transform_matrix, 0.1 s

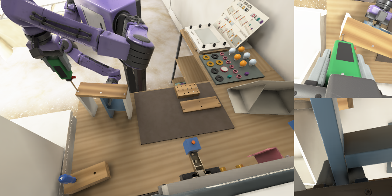R 356 284 144, 79 61 0, -61 79 0, 20. L 431 195 408, 1 -1 -100, -74 67 -1, 46. Base. Camera 506 738 799, -41 -39 -83, -67 74 -2
right matrix: 0.002 -0.611 0.792 0.356 0.002 0.792 0.611 0.284 -1.000 0.000 0.003 0.144; gripper: 0.020
left matrix: -0.668 -0.744 0.009 0.431 -0.744 0.668 -0.008 0.195 0.000 -0.012 -1.000 0.408; gripper: 0.046
base: 0.000 0.000 0.000

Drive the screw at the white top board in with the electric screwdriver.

right matrix: -0.001 -0.615 0.789 0.356 0.000 0.789 0.615 0.284 -1.000 0.001 0.000 0.144; gripper: 0.000
left matrix: -0.686 -0.727 -0.002 0.433 -0.727 0.686 0.001 0.196 0.001 0.002 -1.000 0.409; gripper: 0.036
